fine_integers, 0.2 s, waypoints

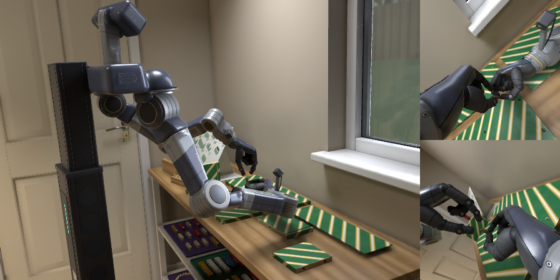R 456 -143 881, -40 92 0, 92 40 0, 0, tips 17 36 106, 19 54 108, 7 45 65, -10 42 57, -22 41 52. L 457 -151 930, 2 -2 -100, -94 34 -2, 6, tips 15 -31 125, 15 -62 125, 7 -44 74, -10 -40 66, -21 -39 60. Base. Camera -383 -1216 1330, 53 83 -20, 83 -55 -6
45625,-14337,88145,-9044,-13725,-9045,0,1745,3636,10642,1876,5388,10826,662,4485,6476,-1032,4241,5709,-2173,4095,5184,45707,-15074,93021,-18022,25688,-364,643,1510,-3141,12470,1538,-6179,12507,656,-4389,7394,-980,-4016,6592,-2115,-3878,5983,0,0,0

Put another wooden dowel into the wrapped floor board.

45607,-14292,88165,-9047,-13728,-9044,7,1829,3932,10448,1936,4961,10533,660,4494,6478,-1042,4261,5677,-2111,4014,5251,45342,-14694,92363,-17977,25621,-1715,647,1550,-3134,12472,1516,-6218,12509,652,-4411,7336,-987,-4040,6545,-2088,-3873,5987,6,5,2
